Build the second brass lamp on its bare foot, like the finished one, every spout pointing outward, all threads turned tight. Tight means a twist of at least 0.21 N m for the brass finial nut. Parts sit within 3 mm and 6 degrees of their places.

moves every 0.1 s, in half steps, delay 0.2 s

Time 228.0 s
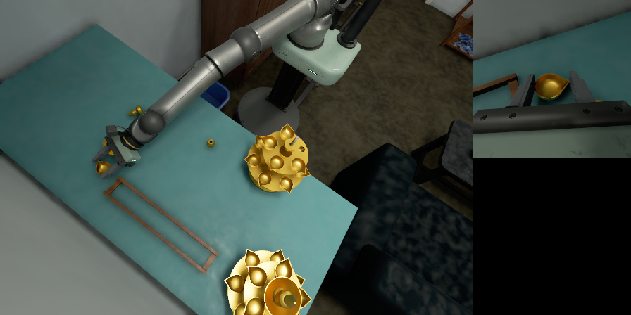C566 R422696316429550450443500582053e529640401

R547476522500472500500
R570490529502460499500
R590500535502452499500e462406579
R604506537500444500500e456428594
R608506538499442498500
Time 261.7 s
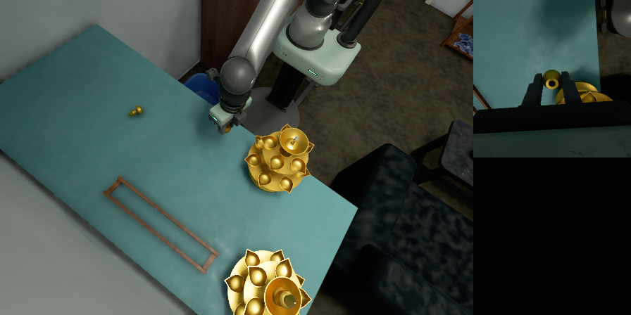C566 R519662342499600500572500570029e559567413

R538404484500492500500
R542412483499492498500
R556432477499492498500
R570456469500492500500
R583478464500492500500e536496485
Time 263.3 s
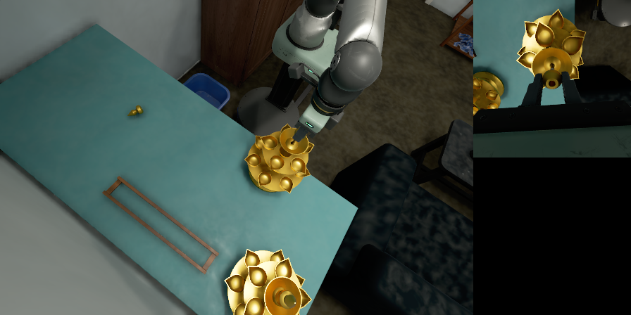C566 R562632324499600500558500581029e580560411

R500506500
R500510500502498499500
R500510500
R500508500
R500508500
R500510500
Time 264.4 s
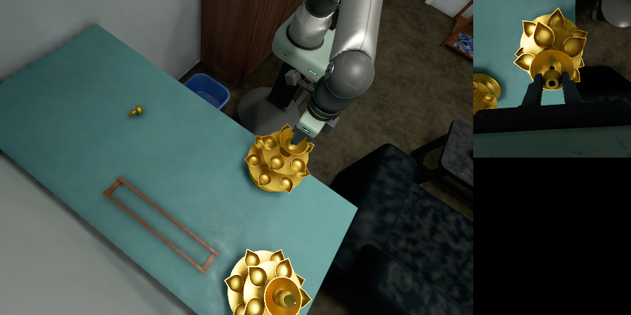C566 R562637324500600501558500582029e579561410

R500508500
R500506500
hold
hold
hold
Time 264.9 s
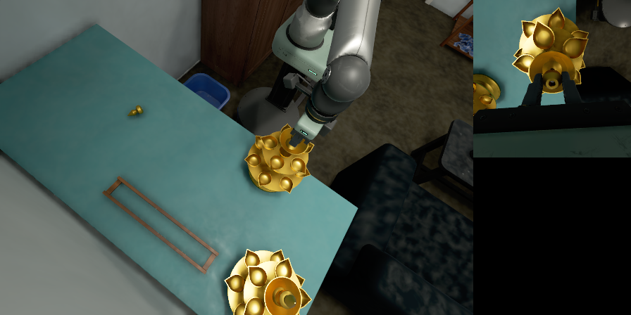C566 R562639324500600501558500582029e579561410

R500506500
R500512500
R500518500
R500518500
R500512500
R500506500
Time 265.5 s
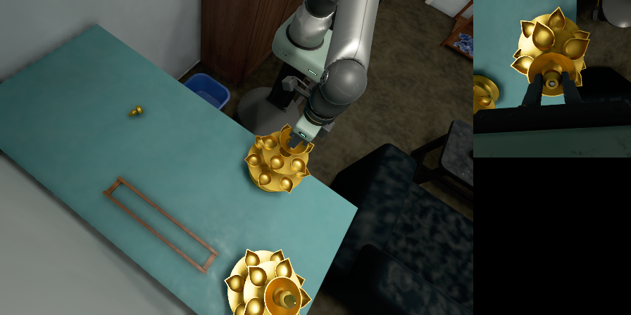C566 R562642324500600501558500582029e579562409

hold
hold
R500502500500500500510
R500502500500500500506
hold
hold
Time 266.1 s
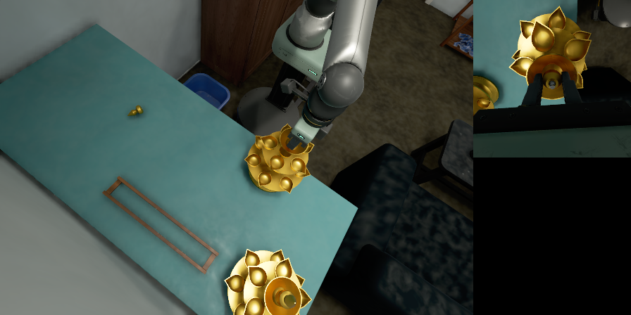C566 R562643324500600501558500582029e578562409

R500502500
R500502500
hold
hold
R500492500500500500515
R500480500
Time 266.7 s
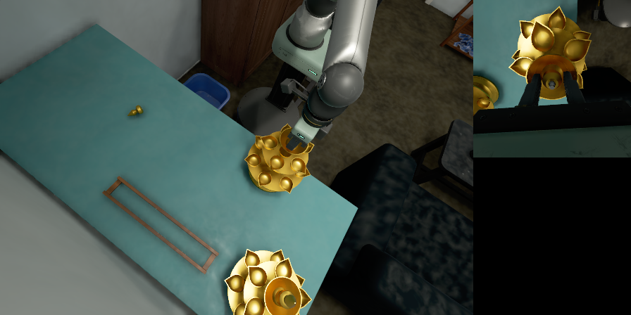C566 R562644324500600500558500582035e578562409

R494468502500502500500
R486464505500506500500
R465478514500516500500
R447500523500526500500
R428524530500534500500
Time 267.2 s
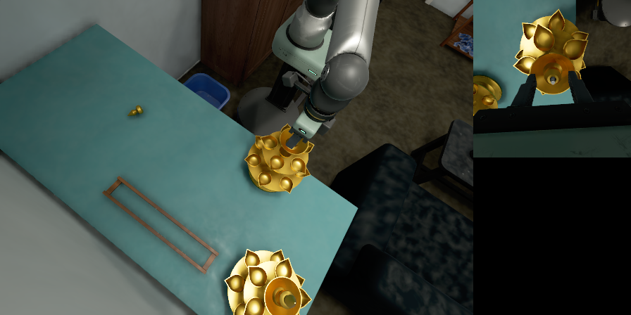C566 R560638324500600500559500580050e579561411

R416536534500540500500
R412542537500542500500
R411544538500542500500
R412544540500542500500
R411542538500542500500
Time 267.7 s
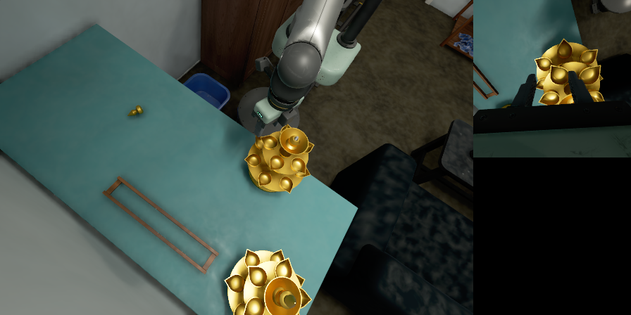C566 R540644333500600501583500556050e573561413

R412542537500542500500
R411542538500542500500
R411542538501542502500
R412542537500542503500
R412544537498542501500
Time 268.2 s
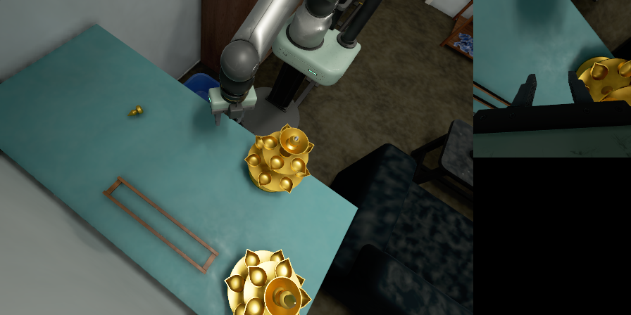C566 R515656344501600501598499519050e563565413

R412544540500542500500
R412544537500542500500
R412542537500542500500
R411542538500542500500
R411544538500542503500
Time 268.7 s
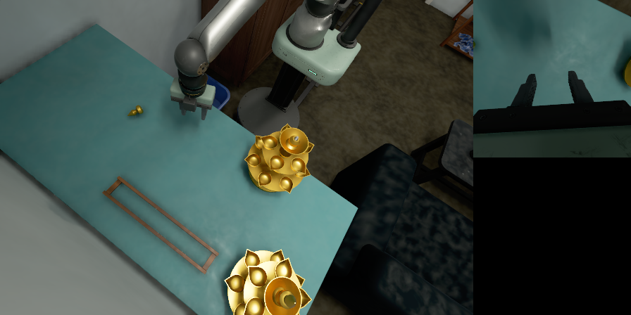C566 R491668354500600501597500478050e551574411

R412544537500542503500
R414542539500542500500
R411542538500542500500
R412542537498542501500
R418542535498540501500
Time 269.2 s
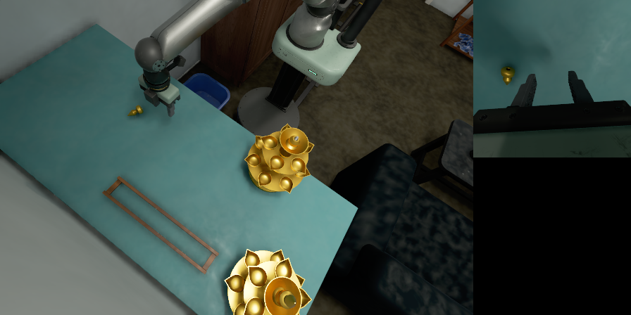C566 R466680365501600501580500440050e536590411

R424538533500536500500
R443528524500526500500
R464518515500516503500
R483508508500508503500
hold
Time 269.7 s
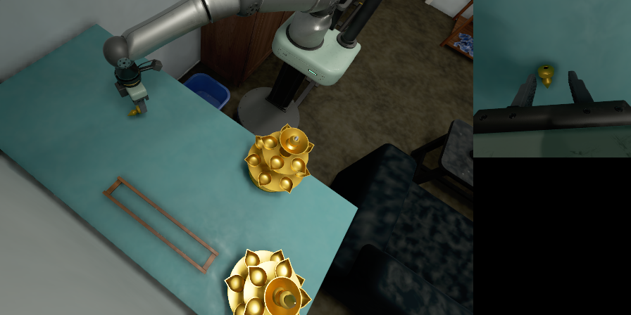C566 R445690374501600500555500416050e523612414

hold
hold
hold
R500512500
R500524500
R500536500499498498500
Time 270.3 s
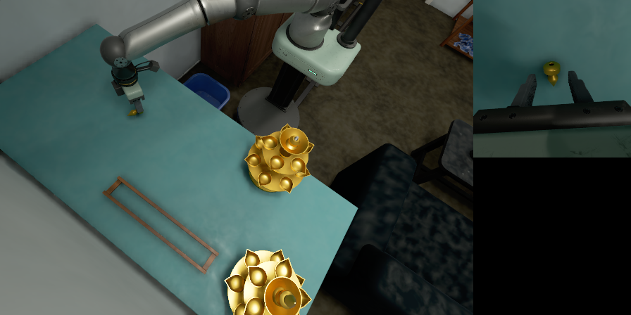C566 R443691375500600500552500414050e521614415

R500542500
R500534500
R500520500
R500508500
hold
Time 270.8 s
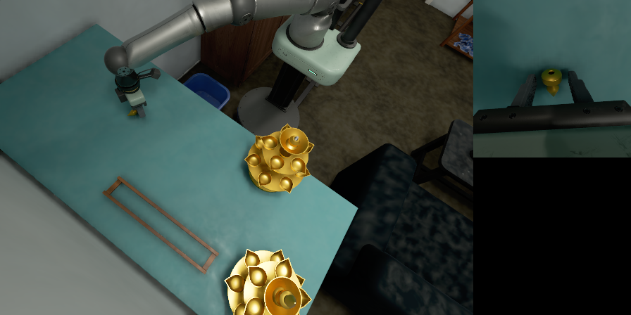C566 R443700375501600500553500415050e520619415

hold
R500500500500500500460
R500500500500500500460
R500500500500500500465
hold
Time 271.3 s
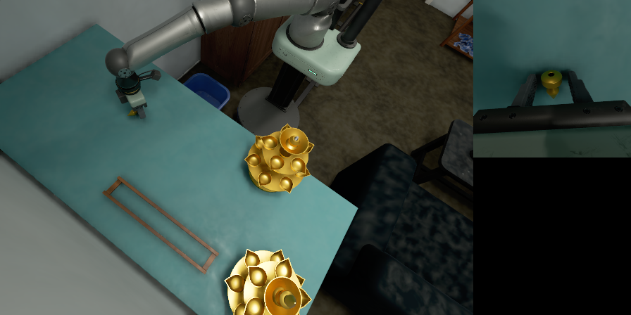C566 R443702375501600500553500415049e520619415

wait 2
R500490500
R503476500
R509456496498498504500
R517438489494498509500
R532424483491496517500
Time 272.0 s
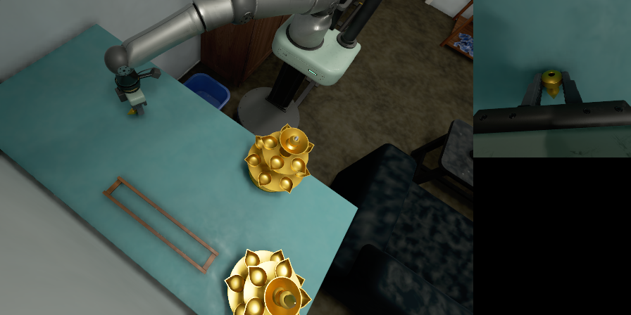C566 R443698375500600500553500415030e521618415

R546418478487494523500e574364494
R557414472482494526500
R558416471481494527500
R559416472481494527500
R561414471482494526500
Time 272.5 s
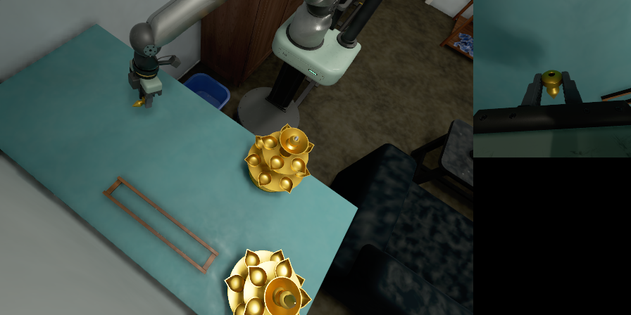C566 R453679369483598488556500417030e537585414

R561414471482494526500
R560414469481492527500
R560414469479492526500
R560412469479494526500
R561414468478494527500
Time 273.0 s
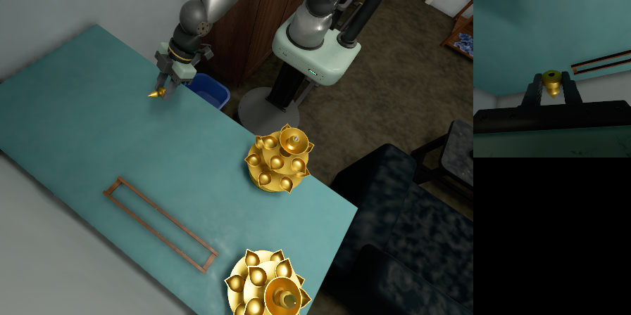C566 R471653360457584467562501422030e559560423

R564418469478494527500
R571432468479494526500
R579450462478492524500
R587470459477492525500
R592484459477494525500
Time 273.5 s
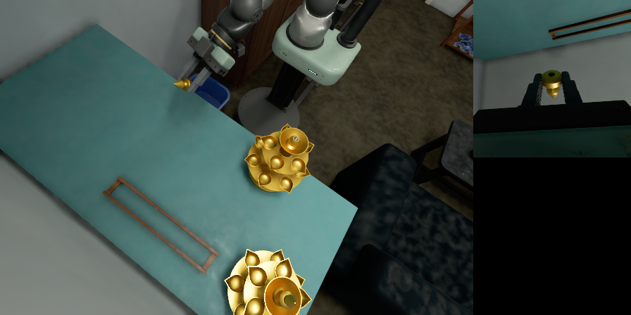C566 R490631351441562448567501425030e580548433

R598490457477494525500
R600492459477494525500
R600492459475494524500
R601492458475494524500
R601490458475494524500
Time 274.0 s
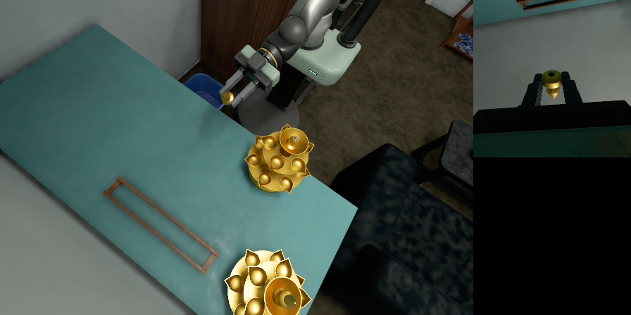C566 R517627340433533433571501429030e595546433

R601490458474492525500
R600492459473492523500
R598498460474494522500
R589508465476494521500
R578520470477494520500
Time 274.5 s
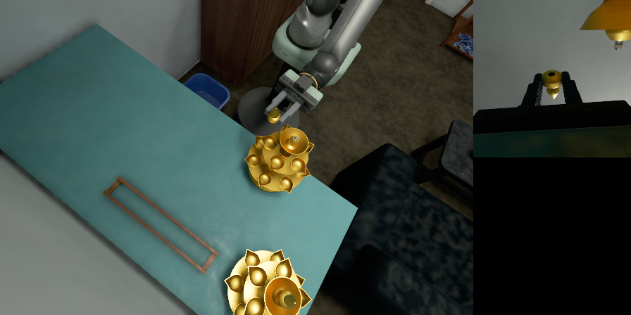C566 R545625329434501425575501434030e605551422

R554526479482496516500
R531522488489496511500
R512512496494498505500
hold
hold
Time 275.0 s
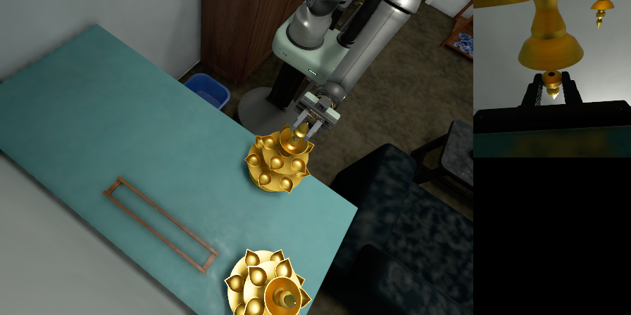C566 R561631323439479424578501437030e616563406

R500500500
hold
R500502500
R497506500
R499508498
R500508500
R500508500
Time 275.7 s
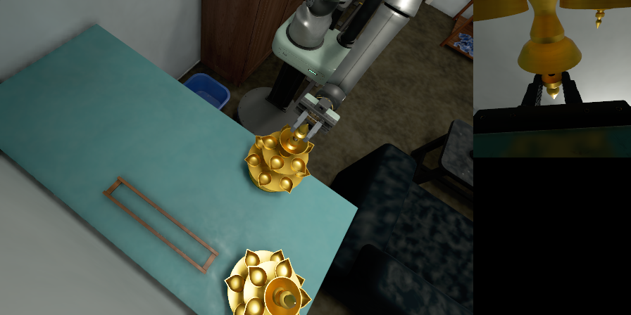C566 R561631323438479424578501437030e616564405

R500508500502500499500
R500508500
R500506500
R500506500
R500506500
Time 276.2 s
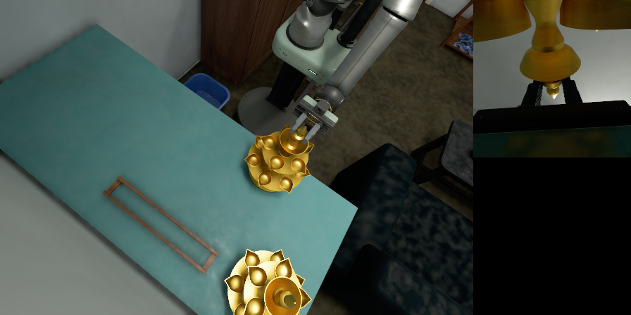C566 R561634322438480424578501437030e616565404

R499504498
R500500500
hold
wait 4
R499500498500500500519
hold
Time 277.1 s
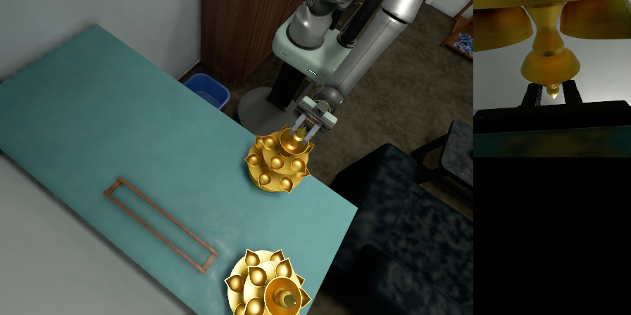C566 R561635322438480424578501437030e617566403

hold
hold
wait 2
R506498508
R513496517
R523498530503500500500
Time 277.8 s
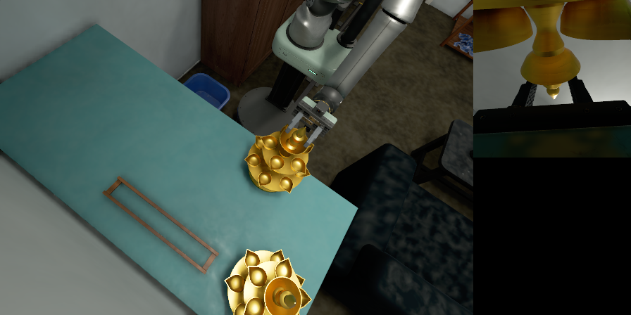C566 R561635322438480424578501437049e617566403

R528500537510498500500
R526508533526494501500
R518516527540492502500
R516516518549488505500
R519512511556482507500
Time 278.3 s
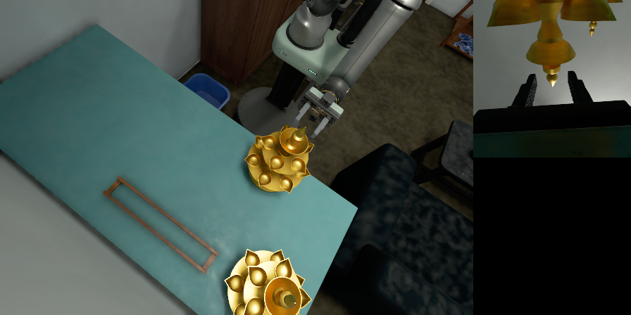C566 R567635330440488421579507439049e617560410

R522502506557474512500
R527490499552468515500
R529480488549464521500
R527472477545462526500
R521470469540462530500
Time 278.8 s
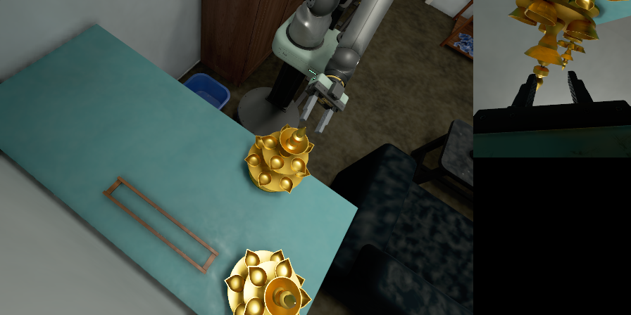C566 R573637333457524413586541469049e609547432

R513468465537462532500
R503466465538462534500
R496466468540462532500
R493470475542462528500
R491474484542462526500
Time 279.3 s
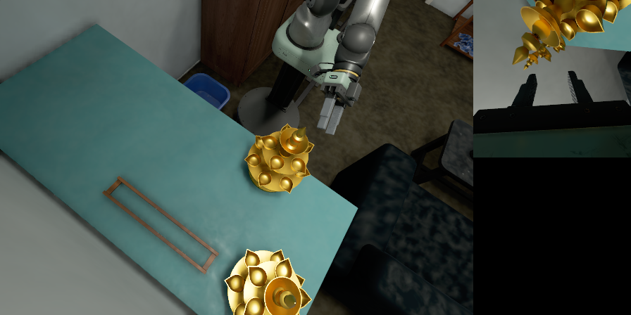C566 R577628324477549416571567520049e604543443

R491478494541458524500
R493486500540456522500
R491494502540456522500
R484498502541456521500
R476504501543456520500
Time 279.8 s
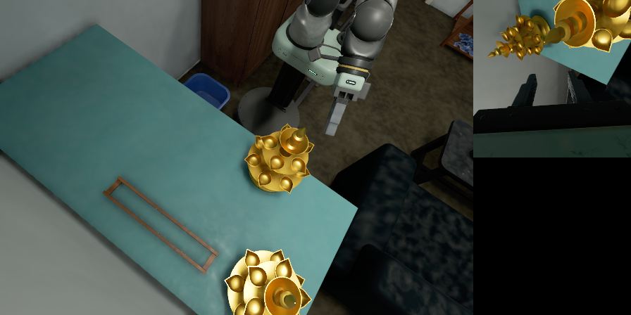C566 R575621321491575435535563569049e598544441

R470506500543456517500e492526433
R468508504545456513500
R469506506544456509500
R469506509542458506500
R474504512538462504500
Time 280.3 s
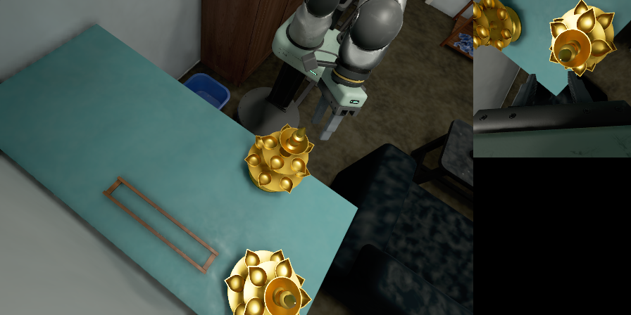C566 R568622321497595469490531595049e595550425

R483502511528472501500
R489502506520482500500
R495502504510490500500
hold
hold
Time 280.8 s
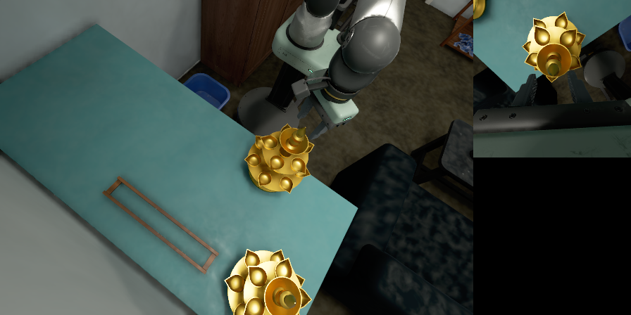C566 R562622324499600499460501591049e590559410

R500500500
R500502500
R500510500
R500522500
R500536500
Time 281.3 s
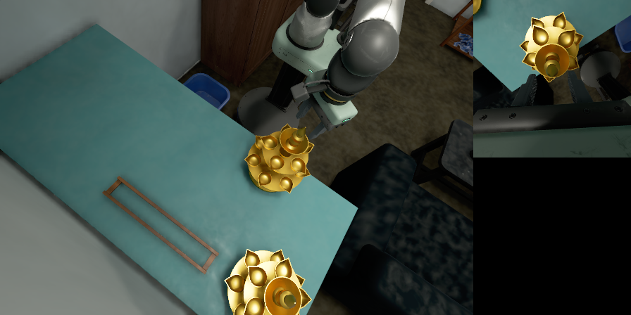C566 R562623324500600500458500591049e590559410

R500546500
R500548500
R500542500
R500528500
R500514500
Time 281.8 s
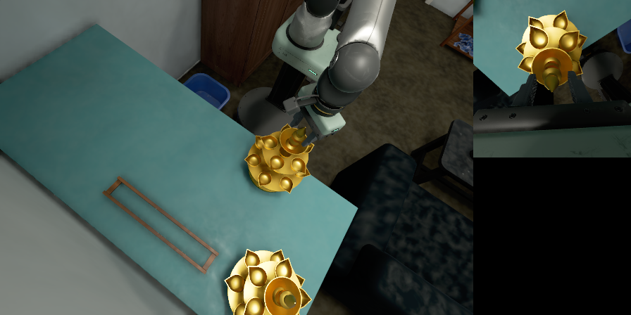C566 R561634324500600500458500591049e589560409

R500506500
hold
hold
hold
R500498500500500500460
R500500500500500500460
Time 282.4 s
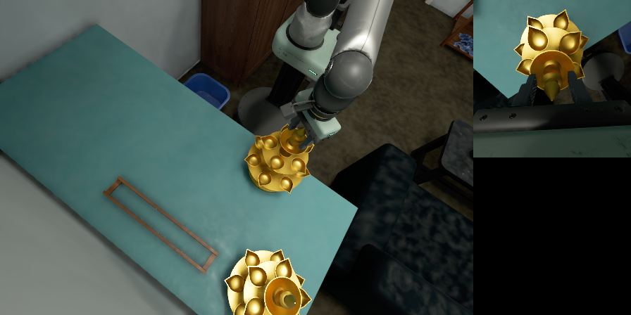C566 R561637324500600500458500591049e589560408

R500500500500500500460
R500500500500500500490
R500500500500500500490
R500500500500500500490
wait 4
R500502500
hold
hold
R500502500500546500500
R501504502500592500500e524502492
R501504502500606500500
